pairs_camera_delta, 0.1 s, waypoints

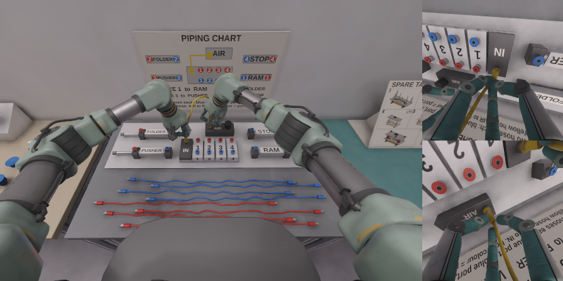R -5 -95 808, -26 36 90, -60 -79 15, 17, tips 0 -16 146, 14 8 146, -15 9 146. L -113 -28 751, 22 49 84, -79 60 -15, 0, tips 0 2 142, 7 -2 148, -6 -3 147. Base. Head 0 50. Camera 671, 0 -64 -77

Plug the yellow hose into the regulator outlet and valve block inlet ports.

R: position x=-5 y=-5 z=+0 rotation rx=-0.4 ry=+0.1 rz=+0.5 grip=-8 thumb thumb_x=+0 thumb_y=+4 thumb_z=+0 index index_x=-4 index_y=-2 index_z=+0 middle middle_x=+4 middle_y=-2 middle_z=+0 | L: position x=+0 y=+1 z=+0 rotation rx=+0.1 ry=-0.3 rz=+0.0 grip=+39 thumb thumb_x=+0 thumb_y=-18 thumb_z=-13 index index_x=-37 index_y=+19 index_z=-35 middle middle_x=+35 middle_y=+20 middle_z=-35 | base forward=+0 left=+0 turn_left=+0.0
